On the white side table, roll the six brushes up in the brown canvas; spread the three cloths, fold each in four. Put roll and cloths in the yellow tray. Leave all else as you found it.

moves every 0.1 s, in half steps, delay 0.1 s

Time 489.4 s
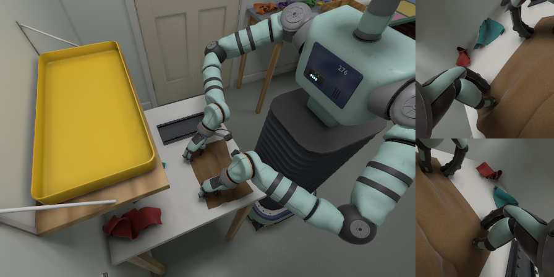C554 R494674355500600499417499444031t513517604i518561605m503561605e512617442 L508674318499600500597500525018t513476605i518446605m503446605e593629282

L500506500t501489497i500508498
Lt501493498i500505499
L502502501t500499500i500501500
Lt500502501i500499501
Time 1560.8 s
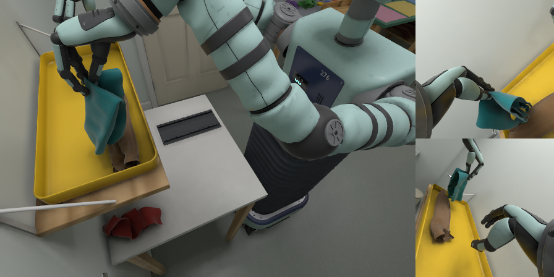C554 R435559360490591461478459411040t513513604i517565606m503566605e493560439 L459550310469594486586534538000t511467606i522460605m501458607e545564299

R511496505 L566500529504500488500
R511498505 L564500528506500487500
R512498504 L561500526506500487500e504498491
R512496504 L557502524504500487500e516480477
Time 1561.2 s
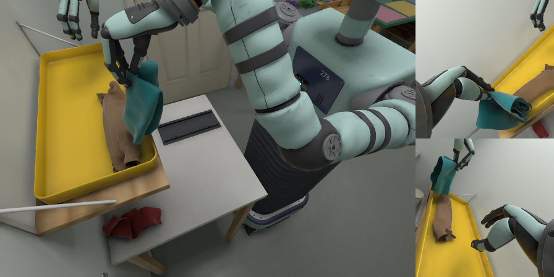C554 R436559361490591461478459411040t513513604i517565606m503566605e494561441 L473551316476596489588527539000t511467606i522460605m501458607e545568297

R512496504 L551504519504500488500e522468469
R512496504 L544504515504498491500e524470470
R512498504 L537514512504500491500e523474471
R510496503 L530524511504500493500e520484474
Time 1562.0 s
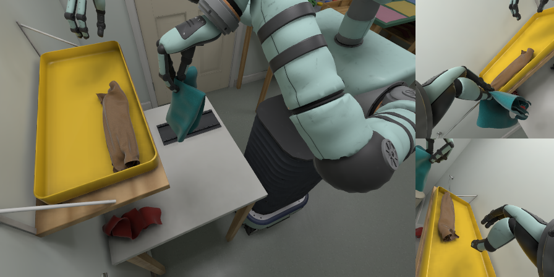C554 R439559363490591461478459411040t513513604i517565606m503566605e494561445 L489561323486599493590515540000t511467606i522460605m501458607e554559284

L508516502
L504504500501500498500
hold
hold
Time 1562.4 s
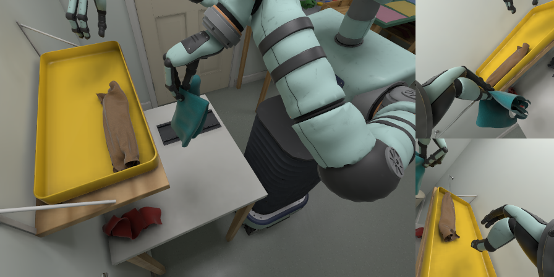C554 R439559363490591461478459411040t513513604i517565606m503566605e494561446 L490565324487599494590514541000t511467606i522460605m501458607e555561283

hold
B504500500
B513500500
B520500500
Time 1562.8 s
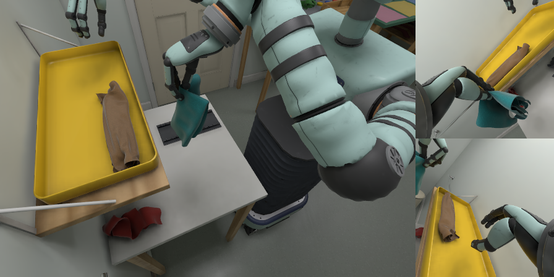C554 R439558363490591460478459411040t513513604i517565606m503566605e494561446 L490564324487599494590514541000t511467606i522460605m501458607e554561283

B519500500
B511500500
hold
hold
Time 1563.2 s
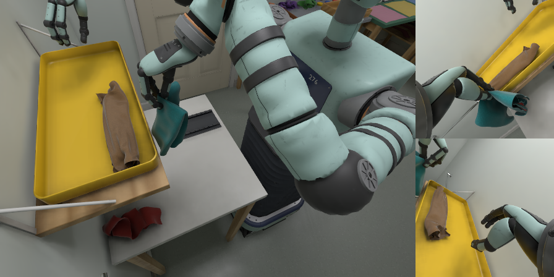C554 R430561359491592461478460411040t513513604i517565606m503566605e487561442 L480566320488599494590513541000t511467606i522460605m501458607e548561280

hold
hold
hold
hold
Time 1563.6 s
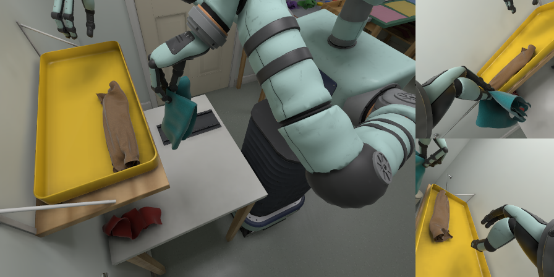C554 R433558361490591460478459411040t513513604i517565606m503566605e488561443 L484564321487599494590514541000t511467606i522460605m501458607e548561280

hold
hold
hold
hold
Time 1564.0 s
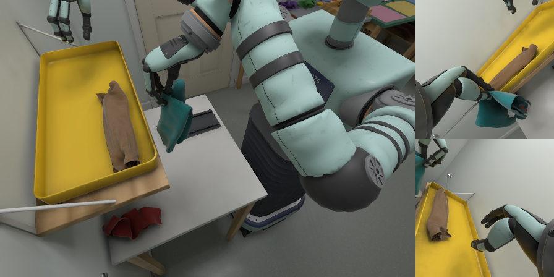C554 R432559360490591461478459411040t513513604i517565606m503566605e487561443 L483565321488599494590514541000t511467606i522460605m501458607e548561280

hold
hold
hold
hold
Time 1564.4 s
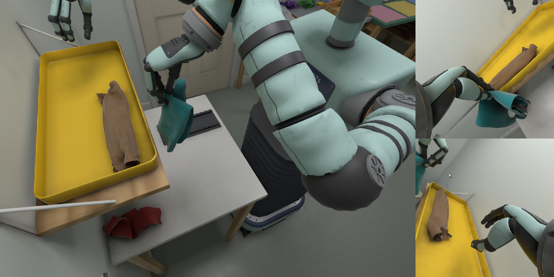C554 R432559360491591461478460411040t513513604i517565606m503566605e487561443 L483565321488599494590514541000t511467606i522460605m501458607e548561280

hold
hold
hold
hold
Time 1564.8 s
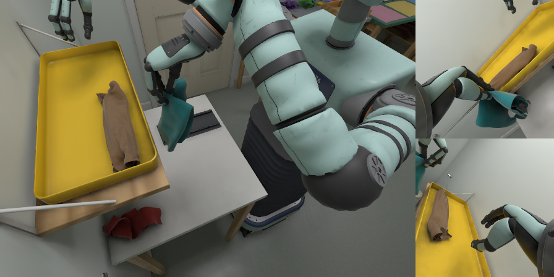C554 R432559360490591461478459411040t513513604i517565606m503566605e487561443 L483565321487599494590514541000t511467606i522460605m501458607e548561280

hold
hold
hold
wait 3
L492500494
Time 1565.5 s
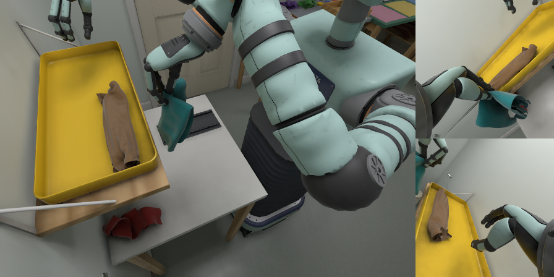C554 R432559360490591461478459411040t513513604i517565606m503566605e487561443 L483565321487599494590514541000t511467606i522460605m501458607e548561280

L479502487501500498500
R503498499 L469502482
L463502479501500498500
L458506477501500498500
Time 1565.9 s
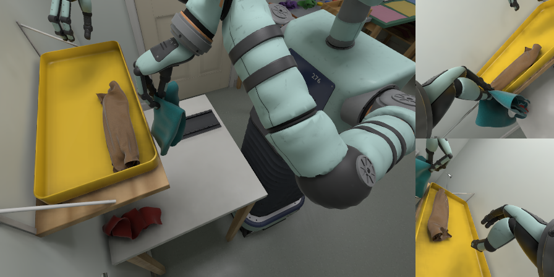C554 R432559360490591461478459411040t513513604i517565606m503566605e487561443 L478566318489599494590513541000t511467606i522460605m501458607e546563281

L456506476503500499500
L456506476
L458508477e481522524
L462508479
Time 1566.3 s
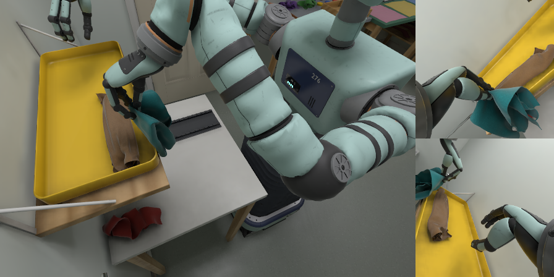C554 R432559360490591461478459411040t513513604i517565606m503566605e487561443 L468568313491600496591510541000t511467606i522460605m501458607e542567286

L462508481498500504500
L462508481497500505500
L464508482497500505500
L467508481496500507500
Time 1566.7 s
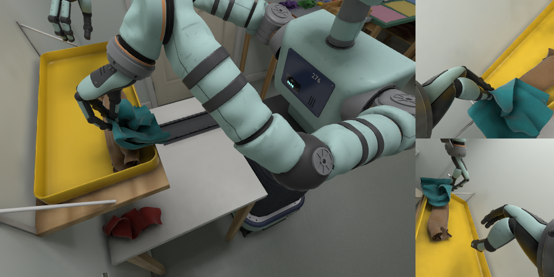C554 R432559360490591461478459411040t513513604i517565606m503566605e487561443 L458570309490599495591511541000t511467606i522460605m501458607e539569290

L466508483498500508500
L469510482498500508500
L472510484496500507500
L473510487496500507500
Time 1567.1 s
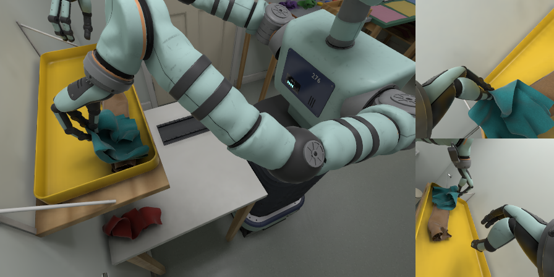C554 R432559360490591461478459411040t513513604i517565606m503566605e487561443 L450573305486599494590515541000t511467606i522460605m501458607e538569293

L475510488496500509500
L478512487497500510500
L478514487498500508500
L479514487496500507500
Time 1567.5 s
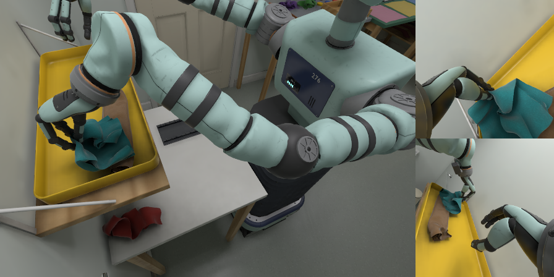C554 R432559360490591461478459411040t513513604i517565606m503566605e487561443 L443576302481598491589521540000t511467606i522460605m501458607e537570295

L483512489496500509500
L485512490498500508500
L487512491497500505500
L490512493498500504500
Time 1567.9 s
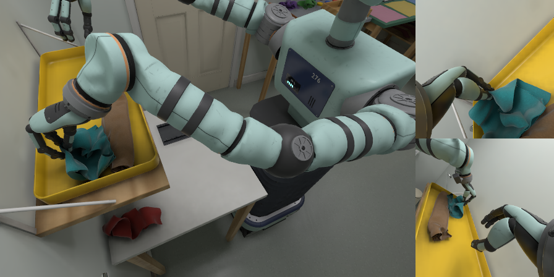C554 R432559360490591461478459411040t513513604i517565606m503566605e487561443 L437580300476596489588526540000t511467606i522460605m501458607e536572297

L492512494498500504500
L494510495
L496510496501500503500
L497508496
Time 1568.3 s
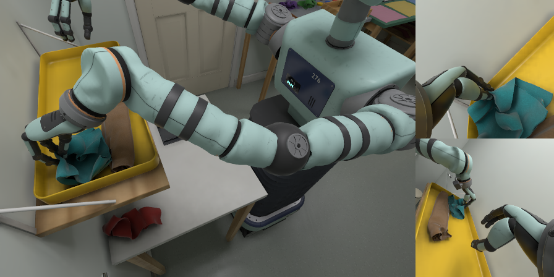C554 R432559360490591461478459411040t513513604i517565606m503566605e487561443 L434583298474596488587529539000t511467606i522460605m501458607e535573298

L500506496499500502500
hold
hold
L504498500
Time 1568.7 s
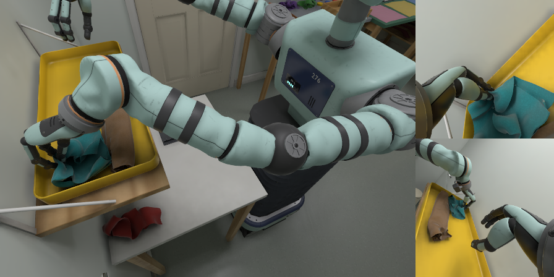C554 R432559360490591461478459411040t513513604i517565606m503566605e487561443 L433585298473595488587530539000t511467606i522460605m501458607e535574298

hold
hold
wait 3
L507498499
hold
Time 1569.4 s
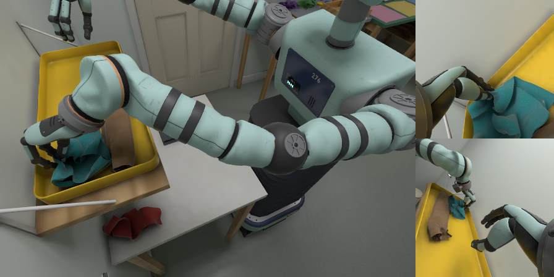C554 R432559360490591461478459411040t513513604i517565606m503566605e487561443 L433585298473595488587530539000t511467606i522460605m501458607e535573299

hold
hold
hold
hold
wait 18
